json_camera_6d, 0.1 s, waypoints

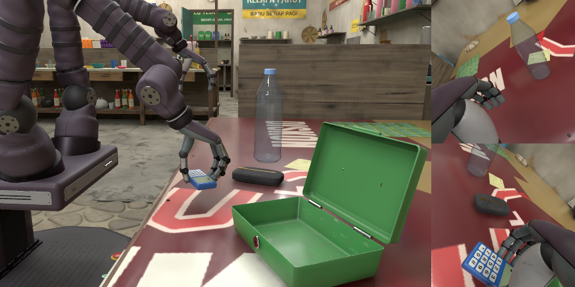R -38 80 922, -1 98 22, 91 -9 41, 45, tips 16 8 140, 21 69 140, 4 69 141, -13 68 136, -27 65 121. L -76 -211 1404, 0 98 22, -100 2 -9, 96, tips 15 13 140, 21 -98 141, 4 -98 140, -12 -98 136, -27 -101 121. Camera 348, 0 -98 -22
{"right": {"position": [-0.038, 0.080, 0.922], "rotation": [-0.417, -0.204, 0.886, 0.909, -0.086, 0.408], "gripper": 0.045, "thumb": [0.016, 0.008, 0.140], "index": [0.021, 0.069, 0.140], "middle": [0.004, 0.069, 0.141], "ring": [-0.013, 0.068, 0.136], "little": [-0.027, 0.065, 0.121]}, "left": {"position": [-0.076, -0.211, 1.404], "rotation": [0.089, 0.217, -0.972, -0.996, 0.016, -0.087], "gripper": 0.096, "thumb": [0.015, 0.013, 0.140], "index": [0.021, -0.098, 0.141], "middle": [0.004, -0.098, 0.140], "ring": [-0.012, -0.098, 0.136], "little": [-0.027, -0.101, 0.121]}}

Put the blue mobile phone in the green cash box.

{"right": {"position": [-0.016, 0.051, 0.889], "rotation": [-0.226, -0.218, 0.949, 0.974, -0.043, 0.222], "gripper": 0.031, "thumb": [0.015, 0.019, 0.139], "index": [0.021, 0.063, 0.138], "middle": [0.004, 0.064, 0.140], "ring": [-0.013, 0.066, 0.135], "little": [-0.027, 0.066, 0.121]}, "left": {"position": [-0.077, -0.210, 1.405], "rotation": [0.088, 0.217, -0.972, -0.996, 0.019, -0.086], "gripper": 0.096, "thumb": [0.015, 0.013, 0.140], "index": [0.021, -0.098, 0.140], "middle": [0.004, -0.098, 0.140], "ring": [-0.012, -0.099, 0.136], "little": [-0.027, -0.100, 0.121]}}
